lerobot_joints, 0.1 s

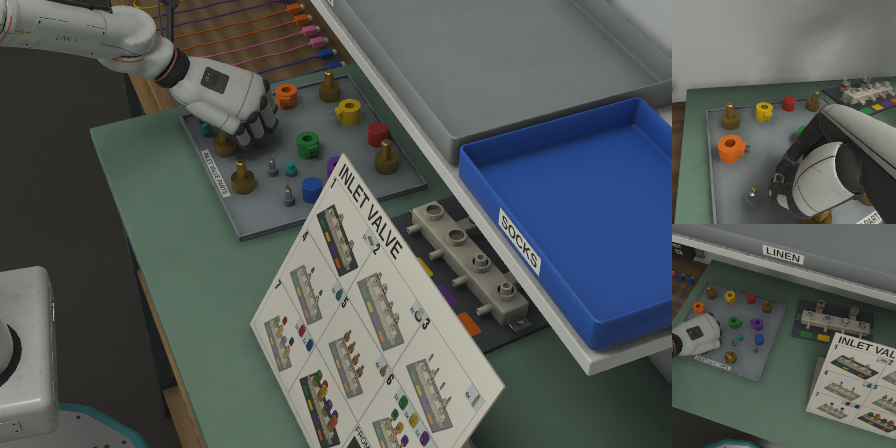R joints -43 5 120 -71 43 117, 559 331 30, 25 34 -91, 85 -53 3, 2, tips 21 50 177, 22 83 178, 9 62 106, -14 57 94, -30 55 85. Torso joints 320. Base. Camera 407 -1131 1130, 14 72 -68, 98 -22 -3
{"j1.pos": -43.5, "j2.pos": 5.5, "j3.pos": 119.7, "j4.pos": -71.2, "j5.pos": 42.7, "j6.pos": 117.0, "grip.pos": 1, "thumb_x.pos": 21.1, "thumb_y.pos": 49.6, "thumb_z.pos": 176.9, "index_x.pos": 22.3, "index_y.pos": 83.5, "index_z.pos": 178.3, "middle_x.pos": 9.1, "middle_y.pos": 61.6, "middle_z.pos": 105.9, "ring_x.pos": -13.9, "ring_y.pos": 57.0, "ring_z.pos": 94.0, "little_x.pos": -30.5, "little_y.pos": 55.1, "little_z.pos": 85.1, "t1.pos": 320.2, "forward.pos": 0.0, "left.pos": 0.0, "turn_left.pos": 0.0}

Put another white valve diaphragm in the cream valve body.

{"j1.pos": -43.5, "j2.pos": 5.6, "j3.pos": 119.5, "j4.pos": -71.1, "j5.pos": 43.1, "j6.pos": 116.9, "grip.pos": 0, "thumb_x.pos": 22.1, "thumb_y.pos": 59.8, "thumb_z.pos": 173.9, "index_x.pos": 24.3, "index_y.pos": 73.9, "index_z.pos": 175.4, "middle_x.pos": 9.1, "middle_y.pos": 61.6, "middle_z.pos": 100.9, "ring_x.pos": -13.9, "ring_y.pos": 57.1, "ring_z.pos": 89.9, "little_x.pos": -29.5, "little_y.pos": 56.1, "little_z.pos": 81.1, "t1.pos": 320.2, "forward.pos": -0.1, "left.pos": 0.2, "turn_left.pos": 0.0}
